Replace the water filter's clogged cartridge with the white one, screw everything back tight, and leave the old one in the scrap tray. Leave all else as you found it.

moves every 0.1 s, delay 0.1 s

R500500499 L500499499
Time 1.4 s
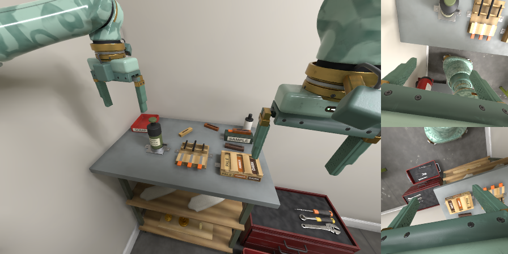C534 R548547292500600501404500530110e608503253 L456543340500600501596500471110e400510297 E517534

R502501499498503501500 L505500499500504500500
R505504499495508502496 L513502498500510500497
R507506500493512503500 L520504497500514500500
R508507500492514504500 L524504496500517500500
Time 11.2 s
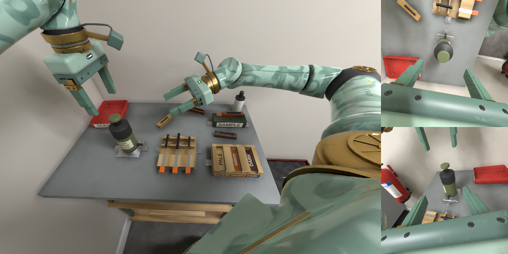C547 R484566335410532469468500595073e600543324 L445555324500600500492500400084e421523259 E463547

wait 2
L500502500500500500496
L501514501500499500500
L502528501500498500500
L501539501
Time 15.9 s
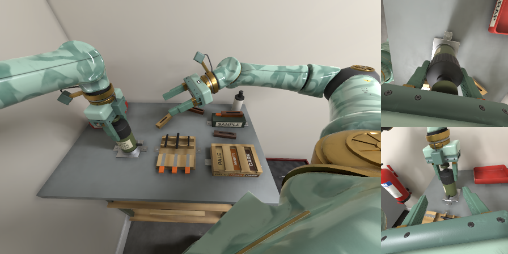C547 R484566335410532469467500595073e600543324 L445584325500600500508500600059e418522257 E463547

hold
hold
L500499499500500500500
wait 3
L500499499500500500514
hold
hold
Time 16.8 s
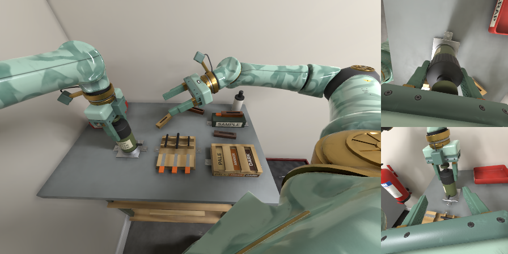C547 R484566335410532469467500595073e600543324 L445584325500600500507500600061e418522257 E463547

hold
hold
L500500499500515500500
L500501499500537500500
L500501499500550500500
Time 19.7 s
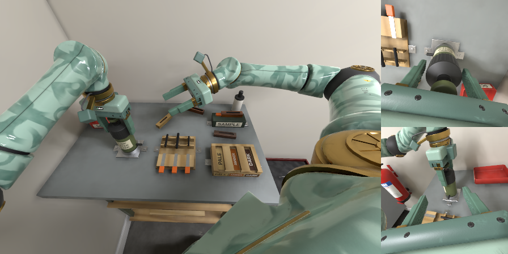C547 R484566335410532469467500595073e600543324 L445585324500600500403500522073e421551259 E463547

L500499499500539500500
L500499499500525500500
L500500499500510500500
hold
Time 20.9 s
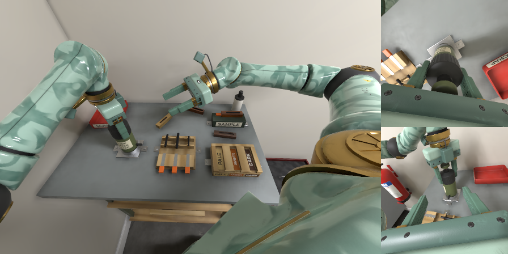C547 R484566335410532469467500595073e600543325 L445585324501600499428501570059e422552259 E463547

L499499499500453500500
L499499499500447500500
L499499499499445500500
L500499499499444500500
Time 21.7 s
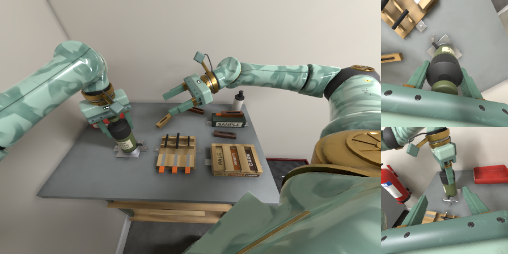C547 R484566335410532469467500595073e600543325 L445584325500600501424500434059e417542258 E463547

L500500499499446500500
L500500498499445500500
L500500498499445499500
L501500498499445499500
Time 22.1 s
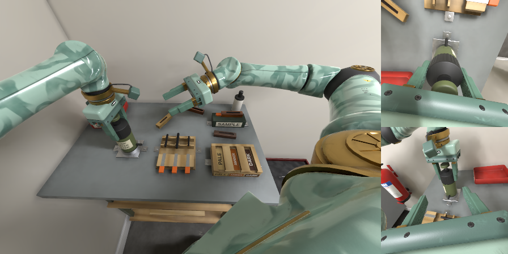C547 R484566335410532469467500595073e600543324 L445584325499600501497501400059e416536258 E463547

L501500498499446499500
L501500498499446499500
L501500498499445499500
L501501498499445499500
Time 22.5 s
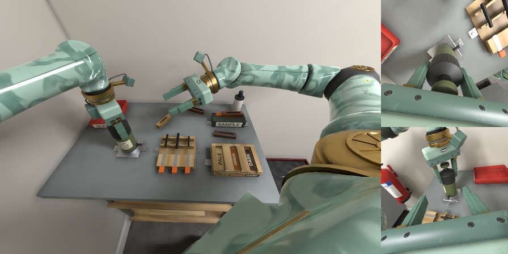C547 R484566335410532469467500595073e600543324 L445584325499600501571501429059e416529257 E463547

L501501498499446499500
L501501498499446499500
L501501498499445499500
L501501498499445499500
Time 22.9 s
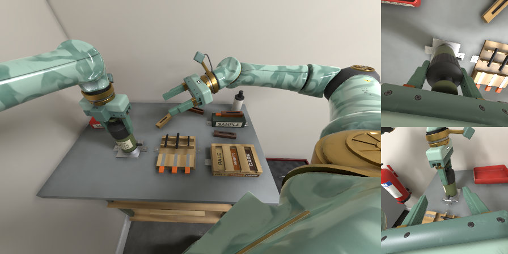C547 R484566335410532469467500595073e600543324 L445584325499600501600501504059e418523257 E463547

L501501497499445499500
L501501497499446499500
L501501497499446499500
L501501497499451500500e504495501
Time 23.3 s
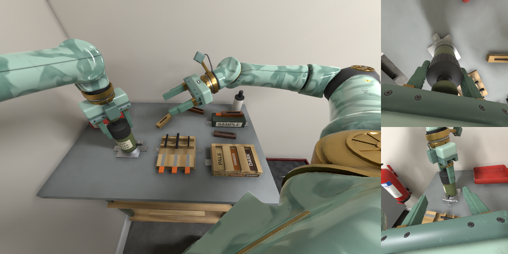C547 R484566335410532469467500595073e600543324 L445584325499600501572500570059e420518257 E463547

L501501497499460500500e499501499
L501502497499475500500
L500502497499489500500
hold
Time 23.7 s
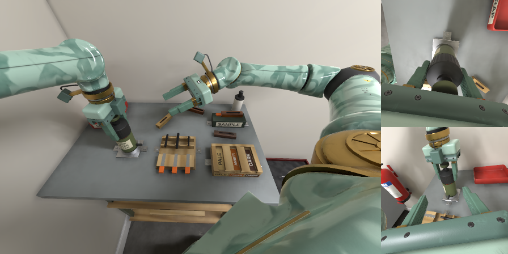C547 R484566335410532469467500595073e600543324 L445583325500600500513500599059e421516257 E463547

hold
L500499499500500500500
hold
hold
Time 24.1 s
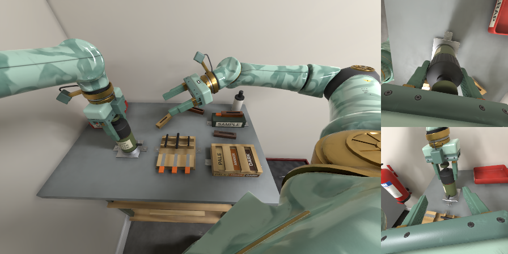C547 R484566335410532469467500595073e600543324 L445583325500600501507500600059e421516257 E463547

hold
L500499499500500500500
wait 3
L500499499500500500514
hold
L500499499500501500500
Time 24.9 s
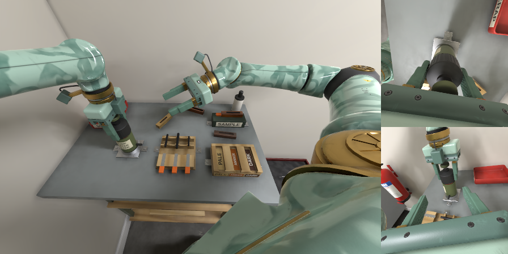C547 R484566335410532469467500595073e600543324 L445583325500600501507500600060e421516257 E463547

L501501499499518500500
L501502498500540499500
L500501498500552499500
L499500499500554500500
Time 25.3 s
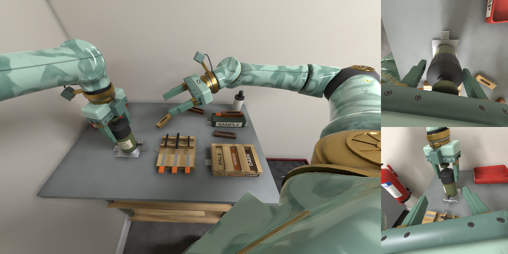C547 R484566335410532469467500595073e600543324 L445584325500600500535500594073e420518257 E463547

L500500500501555500500
L501499500501555500500
L500499500500554500500
L501500500500553500500e499511501
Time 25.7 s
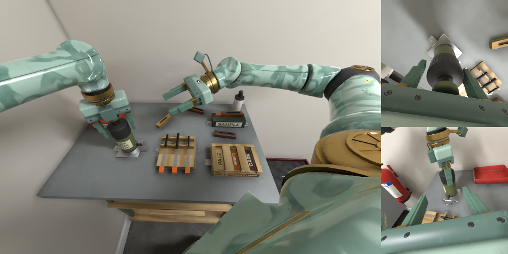C547 R484566335410532469467500595073e600543324 L445584324500600500588500547073e417525257 E463547

L501500500500554500500
L500499499500554500500
L500499500500554500500
L500499500501554500500
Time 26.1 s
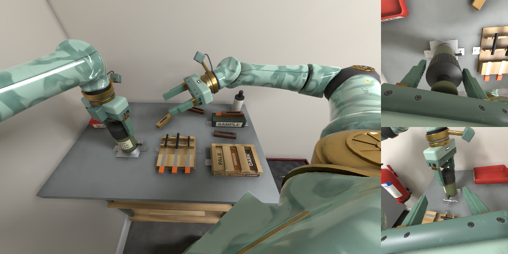C547 R484566335410532469467500595073e600543324 L445584324500600500595500468073e417531257 E463547

L500500500501554500500
L500500499500554500500
L500499499500554500500
L500499500500554500500
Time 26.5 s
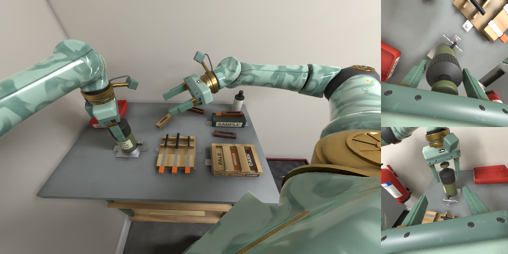C547 R484566335410532469467500595073e600543324 L445584324500600500542500409073e417537258 E463547

L500500500500554500500
L500500500501554500500
L500499500501554500500
L500499500501554500500
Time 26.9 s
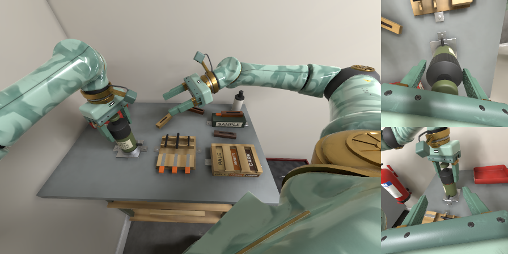C547 R484566335410532469467500595073e600543324 L445584324500600500453500412073e418543258 E463547

L500500499500554500500
L500500499500554501500
L500499500501554501500
L500499500501554500500
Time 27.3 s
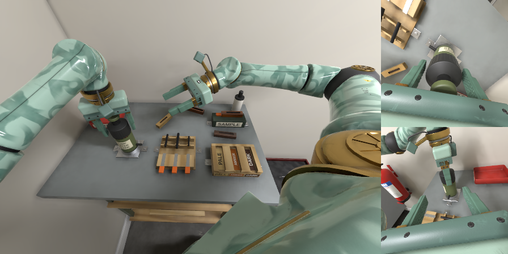C547 R484566335410532469467500595073e600543324 L445584324500600500403500474073e420548259 E463547

L500499500500554500500e503504500
L501500499500554500500e500499500
L501499500500543500500
L500500501500527500500
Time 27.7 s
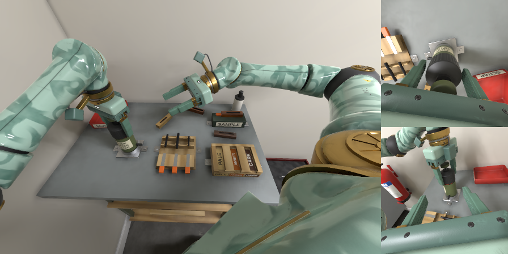C547 R484566335410532469467500595073e600543324 L445584324500600500415500553073e421550259 E463547

L500500501500513500500
hold
L500499499500501500500
L500499499500500500460
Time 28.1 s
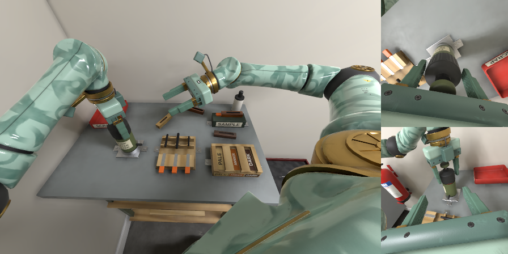C547 R484566335410532469467500595073e600543324 L445584325500600499432501573073e423551259 E463547

L500499500500500500460
L500500500500500500460
L498500501501500501490
L498500500501499501490
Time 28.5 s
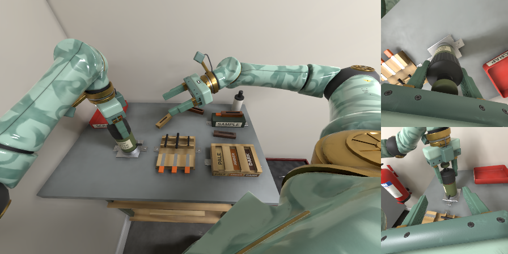C547 R484566335410532469467500595073e600543325 L445584325501600499432501573059e422551260 E463547

L498500500500489501490
L498500500500476501500
L498500500500463500500
L498500500500452500500
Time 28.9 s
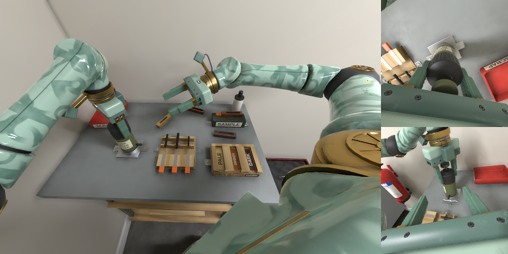C547 R484566335410532469467500595073e600543325 L446584325501600500421501561059e422550259 E463547

L499500500500446500500
L499500500499445500500
L499500499499445500500
L500500499499445500500
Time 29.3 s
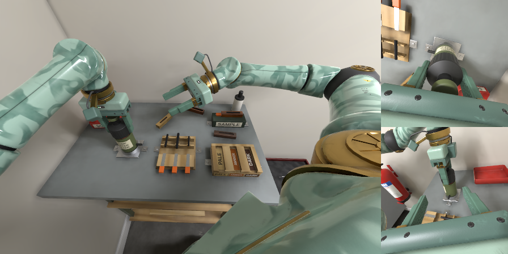C547 R484566335410532469467500595073e600543325 L445584325500600500401500489059e419545259 E463547

L500500499499445500500
L501500499499445500500
L501500499499446500500
L501501499499446500500
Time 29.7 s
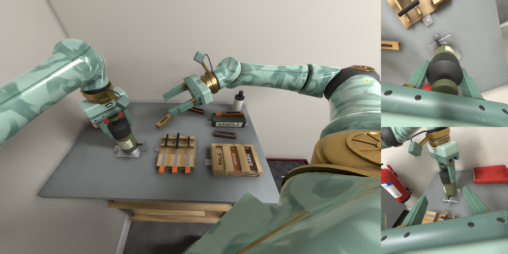C547 R484566335410532469467500595073e600543325 L445584325500600501441501419059e417539258 E463547

L502501499499446500500
L502501500499445500500
L502501500499445499500
L502501500499445499500
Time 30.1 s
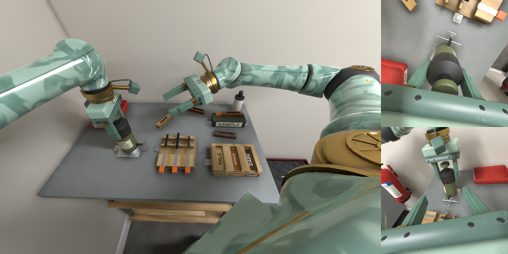C547 R484566335410532469467500595073e600543325 L445583325499600501519501402059e417533258 E463547

L502501500499446500500
L502501500499446500500
L502501501499445499500
L502501501499445499500
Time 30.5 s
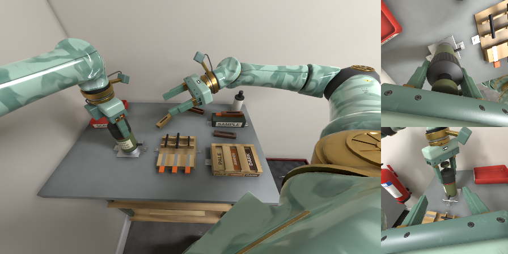C547 R484566335410532469467500595073e600543325 L445583325499600501585501447059e417527258 E463547

L501502501499446500500
L501502501499446500500
L501502501499445500500
L500502501499445500500
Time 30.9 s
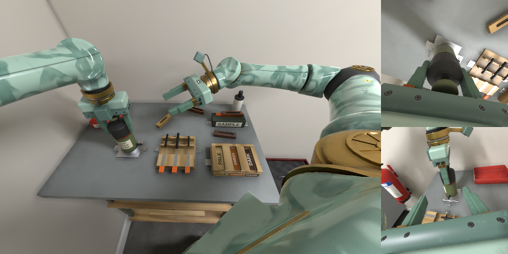C547 R484566335410532469467500595073e600543325 L445583325499600501596500527059e419521258 E463547

L500502501499445500500
L500502500499446500500e504494500
L500502500499452500500e501501501
L499502500499461500500
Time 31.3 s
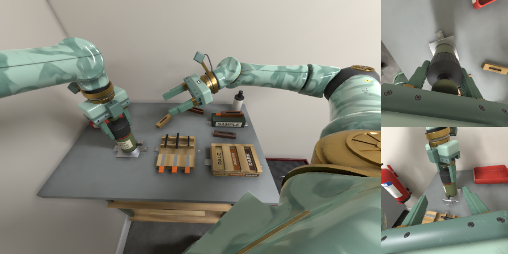C547 R484566335410532469467500595073e600543325 L445583325500600501554500584059e421516257 E463547

L499502500499476500500
L499502499499491500500
hold
hold
